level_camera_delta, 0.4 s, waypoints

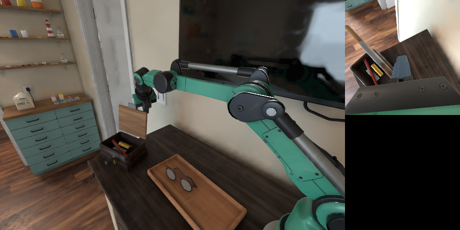R -105 243 541, -10 85 52, 91 -14 40, 0. Camera 418, 0 44 90, 100 0 0

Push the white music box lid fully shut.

R468495448491501503501
